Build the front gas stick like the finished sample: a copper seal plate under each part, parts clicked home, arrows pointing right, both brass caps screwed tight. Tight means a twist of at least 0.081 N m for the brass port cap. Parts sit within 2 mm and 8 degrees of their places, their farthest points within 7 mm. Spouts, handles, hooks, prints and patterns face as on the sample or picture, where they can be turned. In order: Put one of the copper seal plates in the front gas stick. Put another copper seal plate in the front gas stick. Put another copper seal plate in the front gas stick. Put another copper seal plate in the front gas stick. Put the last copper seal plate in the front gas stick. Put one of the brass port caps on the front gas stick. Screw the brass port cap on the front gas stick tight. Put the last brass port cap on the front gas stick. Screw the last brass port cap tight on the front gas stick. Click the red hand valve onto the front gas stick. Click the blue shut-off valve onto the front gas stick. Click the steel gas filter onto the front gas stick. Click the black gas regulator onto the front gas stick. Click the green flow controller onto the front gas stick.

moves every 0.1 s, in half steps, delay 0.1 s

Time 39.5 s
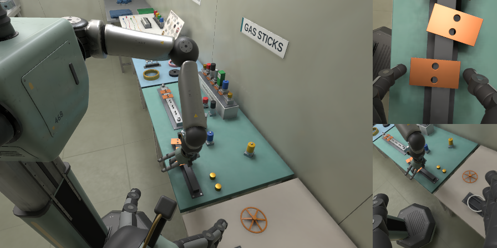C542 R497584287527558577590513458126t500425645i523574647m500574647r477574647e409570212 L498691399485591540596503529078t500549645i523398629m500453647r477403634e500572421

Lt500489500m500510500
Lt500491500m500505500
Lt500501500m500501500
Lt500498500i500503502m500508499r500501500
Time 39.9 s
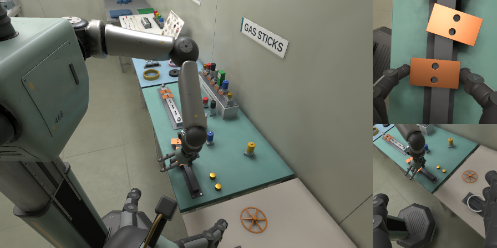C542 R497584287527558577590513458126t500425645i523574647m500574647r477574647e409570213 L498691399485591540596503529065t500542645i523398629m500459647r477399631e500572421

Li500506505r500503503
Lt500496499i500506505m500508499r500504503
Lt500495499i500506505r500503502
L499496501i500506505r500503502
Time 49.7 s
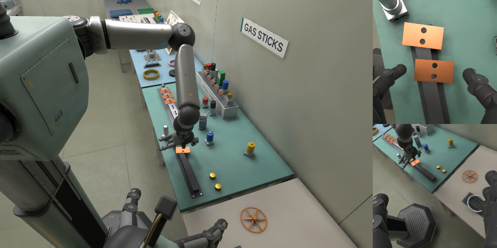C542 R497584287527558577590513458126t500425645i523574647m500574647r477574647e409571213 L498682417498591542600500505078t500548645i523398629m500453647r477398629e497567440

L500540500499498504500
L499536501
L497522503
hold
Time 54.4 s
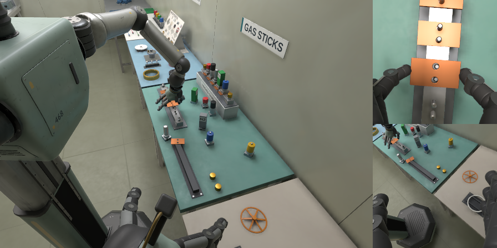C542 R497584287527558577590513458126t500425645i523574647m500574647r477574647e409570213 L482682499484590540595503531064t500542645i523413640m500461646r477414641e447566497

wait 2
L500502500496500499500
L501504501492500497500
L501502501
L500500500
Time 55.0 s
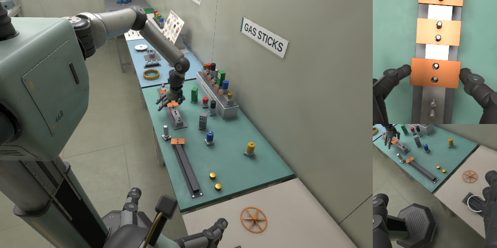C542 R497584287527558577590513458126t500425645i523574647m500574647r477574647e409570213 L482683499485592537595503531064t500542645i523413640m500461646r477414641e446566497

hold
hold
L497500500
L497502500
L497508500
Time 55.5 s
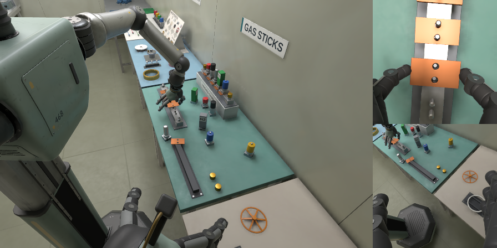C542 R497584287527558577590513458126t500425645i523574647m500574647r477574647e409570213 L482684499485592536595503531064t500542645i523413640m500461646r477414641e446566497

L497512500
L497516500
L499518499500498497500
L497512500
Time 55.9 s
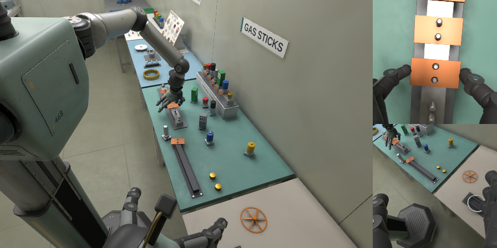C542 R497584287527558577590513458126t500425645i523574647m500574647r477574647e409570213 L482686499485592536595503531064t500542645i523413640m500461646r477414641e447567497

L497502500500500500500
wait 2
L497500500t500496500m500505500
Lt500499500m500502500
L499500501t500501500m500499500
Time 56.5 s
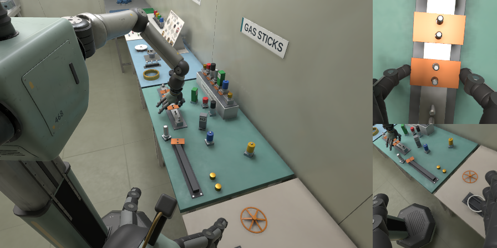C542 R497584287527558577590513458126t500425645i523574647m500574647r477574647e409570213 L482688499486592536595503531064t500542645i523413640m500460647r477414641e447568497

hold
Lt500501500m500499500
L499494499t500501500m500499500
L499478499t500504500m500497500
L497460494t500506500i500495497m500494500r500494497
L500446472500504500500t500505500i500490494m500495500r500490494
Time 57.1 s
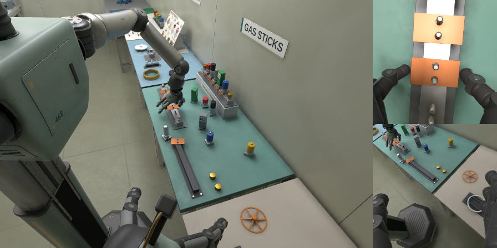C542 R497584287527558577590513458126t500425645i523574647m500574647r477574647e409570213 L482686499486592536595503531069t500544645i523413640m500458647r477414641e447567497

L506440441500508500500t500503500i500489493r500488492
L510448411503510500500t500501500i500490493r500490493
L513458391503514500500i500494495r500493494
L515464381503516500500e582486461
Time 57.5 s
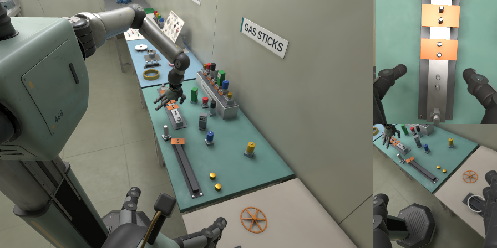C542 R497584287527558577590513458126t500425645i523574647m500574647r477574647e409570213 L483675487488592537596502526077t500549645i523401633m500453647r477401633e447564497

L515468378503516500500i500497497r500497497e604472443
Re500498500 L513474380503514500500e615462423
L512484378501516501500r500496496e619462402
L512506384501516501500i500497497r500496496e612484389
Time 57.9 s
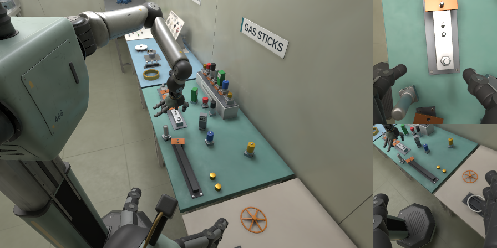C542 R497584287527558577590513458126t500425645i523574647m500574647r477574647e409570213 L487668461494591540599500514077t500548645i523400631m500453647r477401632e468559485

L512528390503514500500e597514390
L509548407501512499500e571538401
L506558429500510500500
L504550453
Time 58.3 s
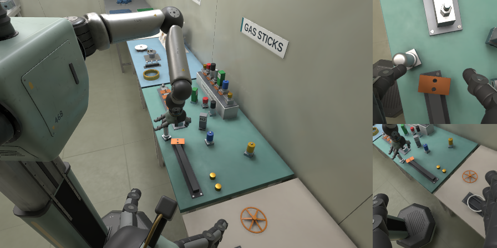C542 R497584286527558577590513458126t500425645i523574647m500574647r477574647e409570213 L490673438498590543600500504077t500548645i523400632m500453647r477401632e488561462

L503534475499504499500
L500518489
hold
hold
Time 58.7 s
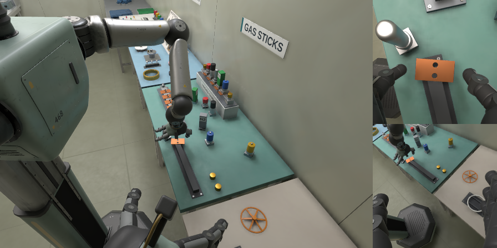C542 R497584287527558577590513458126t500425645i523574647m500574647r477574647e409570213 L491681431500590543600500500077t500548645i523400632m500453647r477401632e492567454

hold
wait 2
L499500504
hold
hold
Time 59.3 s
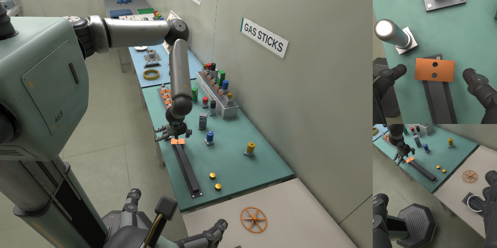C542 R497584287527558577590513458126t500425645i523574647m500574647r477574647e409570213 L491682431500590543600500500077t500548645i523400632m500453647r477401632e492567454

hold
L499518501500500503500
L500536500499500504500
L500542500499500504500
L500534500
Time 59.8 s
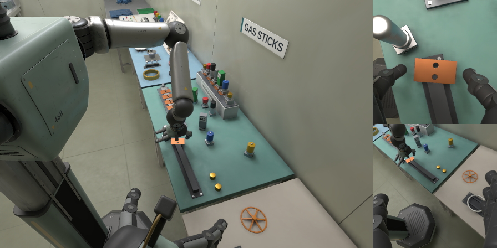C542 R497584287527558577590513458126t500425645i523574647m500574647r477574647e409570213 L491686431498591542600502500077t500548645i523400632m500453647r477401632e492570453

L499522501
hold
hold
hold
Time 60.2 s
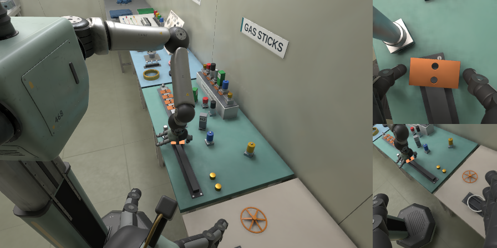C542 R497584287527558577590513458126t500425645i523574647m500574647r477574647e409570213 L492691431497591542600503500077t500548645i523400632m500453647r477401632e492573452

Lt500497500i500497497m500504500r500497497
Lt500493500m500507500
Lt500490500m500510500
Lt500490500i500497497m500505500
Lt500501500m500501500r500496496
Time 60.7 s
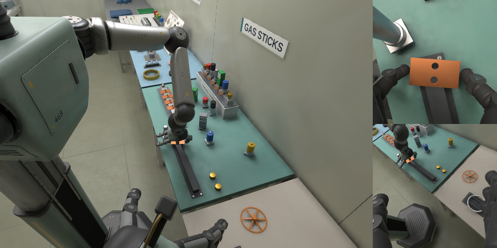C542 R497584287527558577590513458126t500425645i523574647m500574647r477574647e409570213 L492690431498591542600503500067t500543645i523400632m500459647r477402633e492573452

Lt500499500i500498498m500506500r500497497
Lt500498500i500501500m500509499r500499500
Lt500496500i500502502r500501501
Lt500495499i500502502r500502502
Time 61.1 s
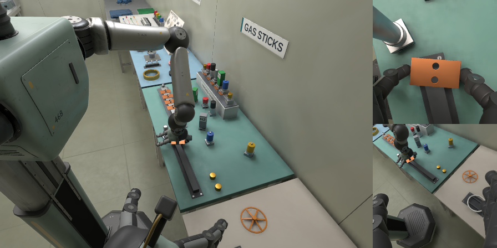C542 R497584287527558577590513458126t500425645i523574647m500574647r477574647e409570213 L492690431498591542600503500065t500543645i523402633m500461647r477402633e492573452

Li500501501r500504503
L497488503i500501501
L497468503t500495500r500503502
L497440508500498500500i500501501r500503502
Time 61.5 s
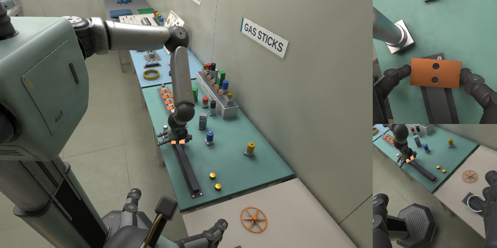C542 R497584287527558577590513458126t500425645i523574647m500574647r477574647e409570213 L492689431498591542600502500064t500543645i523405636m500461646r477406636e492573452

L496416524500496500500e491436531
L493412552500492500500r500503502e483412545
L490422586500486500500e457416573
L488444613500482500500e433446594
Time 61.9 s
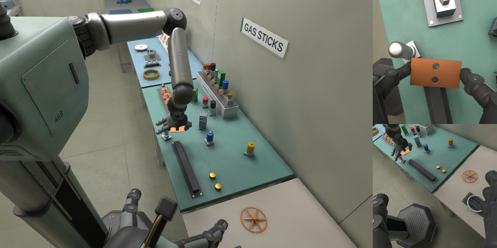C542 R497584286527558577590513458126t500425645i523574647m500574647r477574647e409570213 L491672438496591542600502505064t500543645i523406636m500461646r477409638e490559459

L485466627501480501500r500502501
L485490630501478501500
L487512631500478500500r500502501
L488536616500482500500r500502501
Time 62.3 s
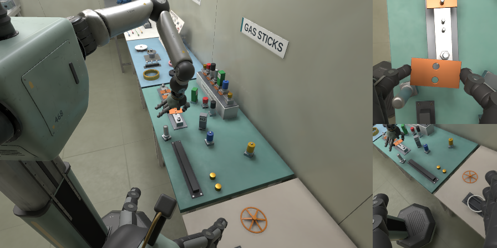C542 R497584287527558577590513458126t500425645i523574647m500574647r477574647e409571213 L488667465489591541598503520064t500543645i523406636m500461646r477411640e473552480

L490558589501486499500e453546538
L493562564503490500500e470556521
L494550542503494500500e479550513
L498532521
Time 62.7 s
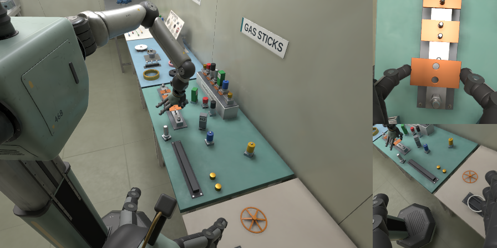C542 R497584287527558577590513458126t500425645i523574647m500574647r477574647e409570213 L486678483484590540595503530064t500543645i523406636m500461646r477413640e461560490

L497522508
L499512499499500499500
L497504497
hold
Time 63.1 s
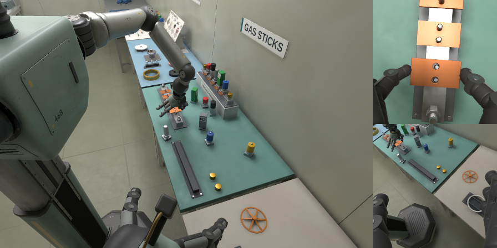C542 R497584287527558577590513458126t500425645i523574647m500574647r477574647e409570213 L486683485484590540595503530064t500543645i523406636m500461646r477413640e460565490

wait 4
L499498499
hold
L499498499
hold
hold
L500504500497498497500
L501510501494498494500e484506510
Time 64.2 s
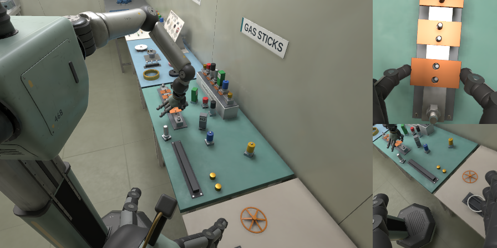C542 R497584287527558577590513458126t500425645i523574647m500574647r477574647e409570213 L486683485484590540595503530064t500543645i523406636m500461646r477413640e460565490

L500512503e487512507
L499512501e496516501
L497516500e501520496
L497520500
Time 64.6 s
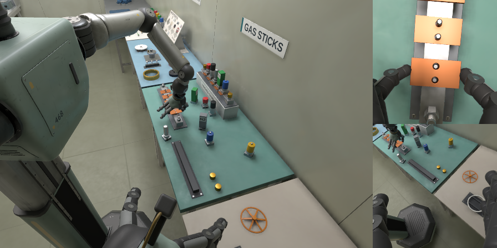C542 R497584287527558577590513458126t500425645i523574647m500574647r477574647e409570213 L487686485486592537595502531064t500543645i523406636m500461646r477413640e457568491

hold
hold
hold
L499500501
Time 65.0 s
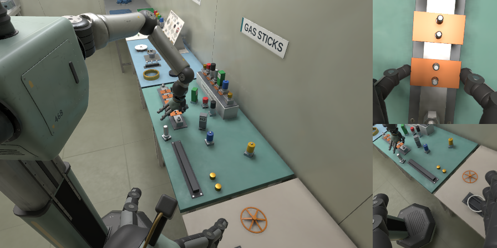C542 R497584287527558577590513458126t500425645i523574647m500574647r477574647e409570213 L487688485486592537595502531064t500543645i523406636m500461646r477413640e458569491

hold
Lt500496500m500505500
L497500500t500499500m500502500
L497502500t500501500m500499500
hold
Lt500501500m500499500
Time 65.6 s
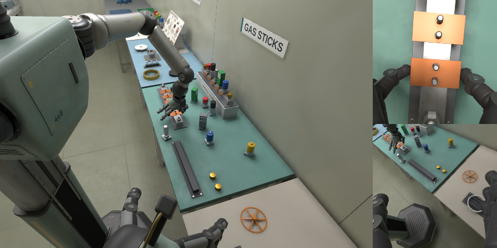C542 R497584287527558577590513458126t500425645i523574647m500574647r477574647e409570213 L487689485486592537595502531066t500544645i523406636m500460647r477413640e458569491

L499498501t500501500m500499500
L499494501t500504500m500497500
L499484499t500507500i500497498m500493500r500495497
L499474499i500495495m500493500r500490493
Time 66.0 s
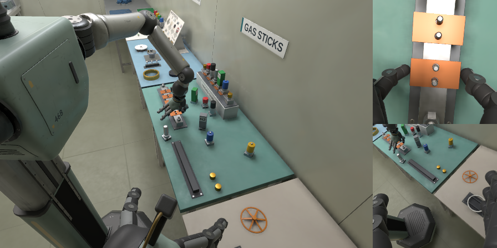C542 R497584287527558577590513458126t500425645i523574647m500574647r477574647e409570213 L487688485486592537595502531070t500546645i523406636m500458647r477413640e458569491

L497462500t500504500i500495496r500488492
L497454500i500493494m500497500r500490493
L497458500i500493494r500494495
L497472500i500496496
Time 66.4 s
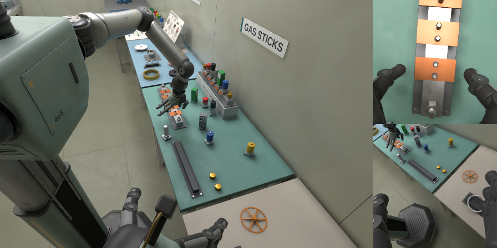C542 R497584287527558577590513458126t500425645i523574647m500574647r477574647e409570213 L487680485487592537595501531081t500550645i523401632m500452647r477400631e455566493

L500484500i500497497r500497498
hold
Li500496496
L497500500
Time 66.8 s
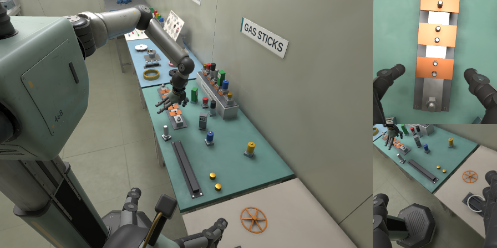C542 R497584287527558577590513458126t500425645i523574647m500574647r477574647e409570213 L487677485486592537595502531081t500550645i523400632m500451647r477398630e453564494

hold
hold
L497500500
L497500500
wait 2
Lt500502500i500497497m500499500r500502501
Lt500508501i500504503m500492501r500508506
Lt500515502i500511508m500484502r500518513
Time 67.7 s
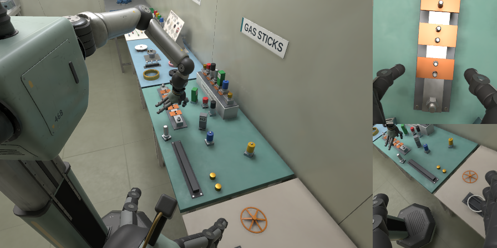C542 R497584287527558577590513458126t500425645i523574647m500574647r477574647e409570213 L487677485486592537595502531086t500552645i523402633m500449647r477400631e453565494

Lt500518501i500517511m500484501r500523515
Lt500516499i500518509m500484499r500521512
Lt500510499m500490498
Lt500508498i500506501
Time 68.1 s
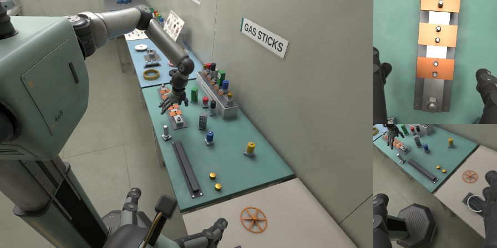C542 R497584287527558577590513458126t500425645i523574647m500574647r477574647e409570213 L487677485486592537595502531122t500570646i523423647m500430648r477422645e453565494

Lt500505499
hold
L499488499t500496500i500503500m500504500r500504500
L499470496500498500500t500492500i500507500m500507500r500507500
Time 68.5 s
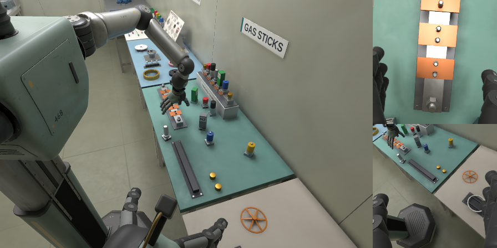C542 R497584287527558577590513458126t500425645i523574647m500574647r477574647e409570213 L487677485486592537595502531126t500576645i523426647m500427646r477426647e453565494

L507460476497488500500t500489500i500510500m500510500r500510500
L522458445494470497500t500490500i500510500m500510500r500510500
L536468417493454496500t500492500i500510500m500510500r500510500e562478466
L544482400492446497500t500493500i500510500m500510500r500510500e577480452
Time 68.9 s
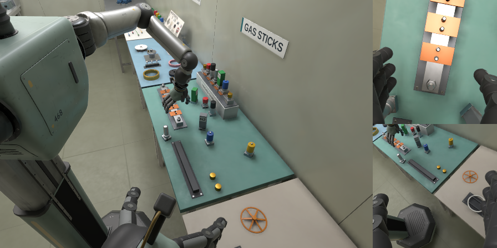C542 R497584287527558577590513458126t500425645i523574647m500574647r477574647e409570213 L490669477483593532589501545107t500563646i523438647m500439647r477438647e455563493

L549490393492440494500t500494500i500511500m500511500r500511500e577482450
L546494390490438493500t500494499i500511500m500511500r500511500e562488452
Re500500500 L544494394492440491500t500493499i500511500m500512500r500511500e557490452
L543494393494440491500t500493499i500511500m500512500r500511500e553496454
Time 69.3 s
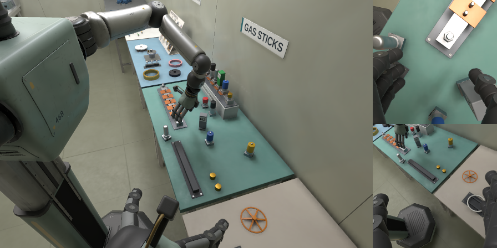C542 R497584287527558577590513458126t500425645i523574647m500574647r477574647e409570213 L500668453476596517561501579086t500556645i523451647m500452647r477451647e470559483

L543494393496440490500t500492500i500512500m500512500r500511500e545502455
L544496391496438490500t500491500i500512500m500511500r500512500
L546496393497438489500t500490500i500510500m500505500r500511500
L543496393497438489500t500490500i500505500m500505500r500505500
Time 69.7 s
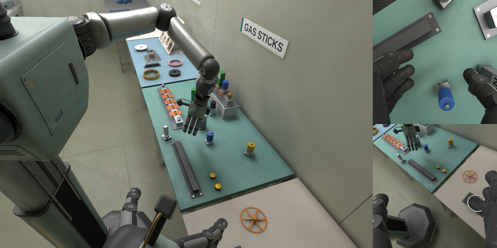C542 R497584287527558577590513458126t500425645i523574647m500574647r477574647e409570213 L510667429479598504520500598064t500548645i523465647m500466647r477465647e480559473

L542496394500438489500t500490500i500504500m500504500r500504500
L543502393500440489500t500490500
L542510394503440489500t500499500e540522432
L542520394504440490500t500497499i500503499m500503499r500503499e541526420
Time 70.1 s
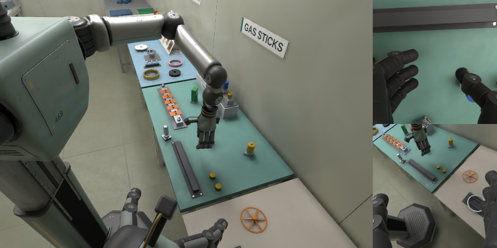C542 R497584287527558577590513458126t500425645i523574647m500574647r477574647e409571213 L520667405488599497476500597050t500537645i523470647m500470647r477470647e487564463

L543532396504440490500t500497500i500500499m500500499r500500499e539534411
L542546397504442490500t500495500m500499500
L536552408506448492500t500499500i500499500m500500501r500499500
L532552418506454494500t500497499i500502500m500502500r500502500
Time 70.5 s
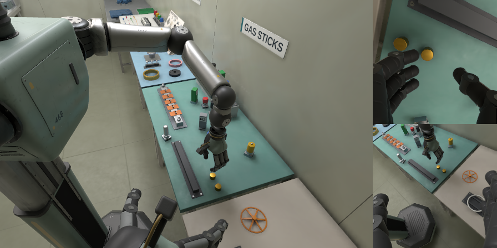C542 R497584286527558577590513458126t500425645i523574647m500574647r477574647e409571213 L530677380497600498434499575046t500534645i523470646m500470647r477470646e497573438

L524544439506464494500t500499500i500499501m500500501r500499501
L517532458503474494500t500496499i500501500m500501499r500501500
L509518477501486496500t500499500i500499500m500499500r500499500
L501508493500494497500
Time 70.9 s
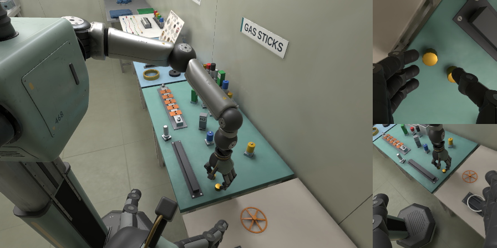C542 R497584286527558577590513458126t500425645i523574647m500574647r477574647e409571213 L535685369500600501420499560043t500532644i523471646m500471646r477471646e498580425

L499500501
hold
hold
hold
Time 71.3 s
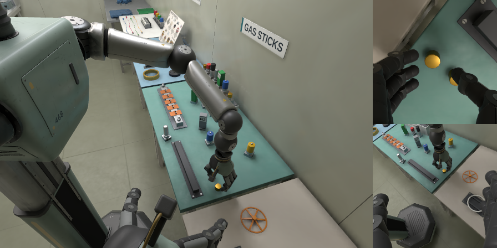C542 R497584287527558577590513458126t500425645i523574647m500574647r477574647e409571213 L535685369500600500419500559044t500532644i523470646m500471647r477470646e498580425

hold
L499498504
hold
hold
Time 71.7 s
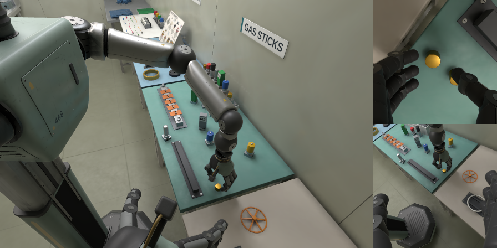C542 R497584286527558577590513458126t500425645i523574647m500574647r477574647e409571213 L535685370500600500419500559044t500532644i523470646m500471647r477470646e498580425

hold
hold
L499516499497500497500
L500536497494500494500
L500542500496500493500
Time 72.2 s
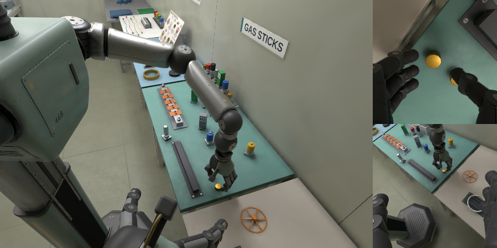C542 R497584286527558577590513458126t500425645i523574647m500574647r477574647e409571213 L535687369501600499419502559044t500532644i523470646m500470647r477470646e497583425

L499538501
L499522501
hold
L499498501500500500500
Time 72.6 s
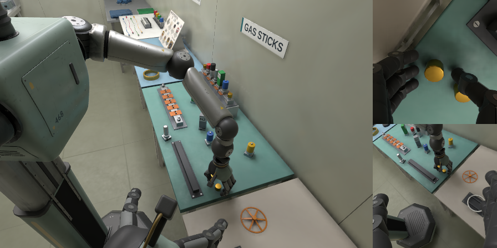C542 R497584287527558577590513458126t500425645i523574647m500574647r477574647e409571213 L535694369504600498420504559044t500532644i523470646m500470647r477470646e496586425

L497498503
Lt500499500i500501500m500502500r500501500
Lt500496500i500505500m500505500r500505500
Lt500492500i500508500m500509500r500508500
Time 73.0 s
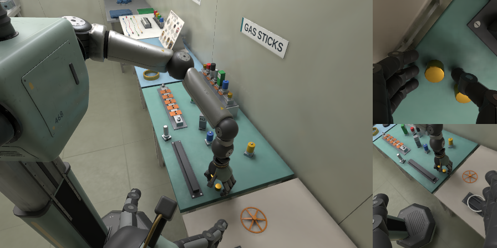C542 R497584286527558577590513458126t500425645i523574647m500574647r477574647e409571213 L535694369504600498420504559044t500532644i523470646m500471647r477470646e496586425

Lt500489500i500511500m500511500r500511500
Lt500489500i500510500m500505500r500510500
Lt500496500i500505500m500505500r500505500
Lt500501500i500499500m500501500r500499500
